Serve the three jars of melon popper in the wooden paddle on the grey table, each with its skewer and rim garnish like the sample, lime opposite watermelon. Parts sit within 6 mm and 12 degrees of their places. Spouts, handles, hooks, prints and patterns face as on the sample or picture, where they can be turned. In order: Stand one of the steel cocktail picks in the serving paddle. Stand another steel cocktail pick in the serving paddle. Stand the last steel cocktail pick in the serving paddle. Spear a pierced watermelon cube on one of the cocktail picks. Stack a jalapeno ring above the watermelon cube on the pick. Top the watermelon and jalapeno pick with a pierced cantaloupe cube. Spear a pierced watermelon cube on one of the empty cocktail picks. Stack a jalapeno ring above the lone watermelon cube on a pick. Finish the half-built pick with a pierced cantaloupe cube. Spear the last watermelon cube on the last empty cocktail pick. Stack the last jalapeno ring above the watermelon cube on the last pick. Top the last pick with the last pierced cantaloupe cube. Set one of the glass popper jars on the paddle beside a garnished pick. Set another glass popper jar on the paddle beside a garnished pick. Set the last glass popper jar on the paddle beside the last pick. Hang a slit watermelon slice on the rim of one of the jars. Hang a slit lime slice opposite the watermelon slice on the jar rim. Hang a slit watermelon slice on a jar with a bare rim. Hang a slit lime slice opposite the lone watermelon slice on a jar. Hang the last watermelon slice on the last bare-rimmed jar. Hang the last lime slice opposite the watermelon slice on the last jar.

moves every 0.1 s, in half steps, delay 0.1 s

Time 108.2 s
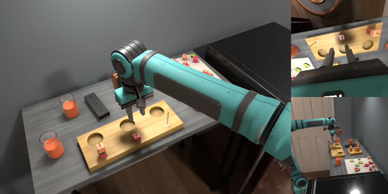C545 R486656378500600500413500450034

R560512649
R564518658
R566520661502502499500
R566522663
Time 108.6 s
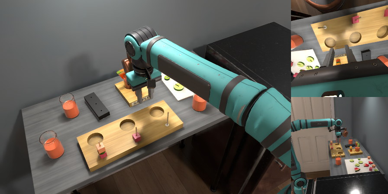C545 R494658399500600499413500450034

R565522664
R565522664502502499500
R565524664
R566526663502502499500
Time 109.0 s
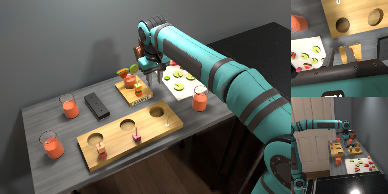C545 R503662424500600499413500451034

R565532660
R563542656
R554552638
R545560614
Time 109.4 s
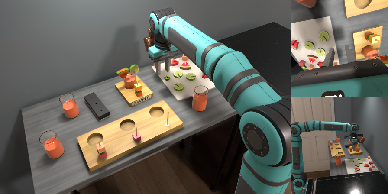C545 R512667448500600499412500452034

R534562581502502499500
R521554550
R511540523
R504524509
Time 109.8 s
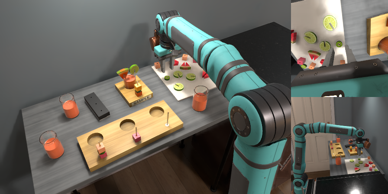C545 R517676461500600500412500452034

hold
hold
hold
hold
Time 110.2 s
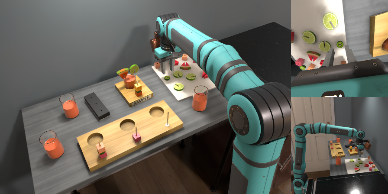C545 R517678462500600500412500452034

R499510498
R499524498500498500500
R499540498
R499548498
R499544498
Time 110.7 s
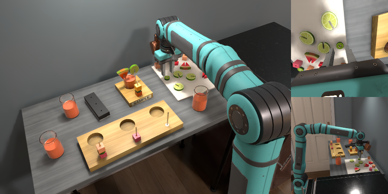C545 R517682462501600500412500452034

R499536498
R501524497
R501512497501500502500
hold
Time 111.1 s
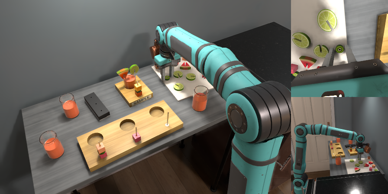C545 R517688462500600500412500452034

hold
hold
hold
R499496498500500500489
hold
